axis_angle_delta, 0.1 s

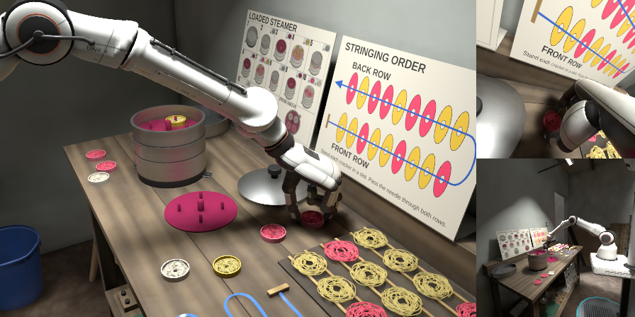R 800 -347 21, 0 0 -100, 74 -68 0, 29, tips 21 32 177, 21 102 178, 9 62 94, -14 57 84, -30 57 76. Base. Camera 97 -898 613, 59 67 -45, 75 -66 -1

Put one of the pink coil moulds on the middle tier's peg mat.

position: 0.0 0.1 1.9; rotation: 0.02 0.03 1.00 2.5; gripper: 1.4; thumb: 0.1 1.3 -0.2; index: 0.1 -1.2 -0.2; middle: 0.0 0.1 -0.4; ring: -0.1 0.1 -0.3; little: 0.0 0.1 -0.3
base: 0.0 0.0 0.0
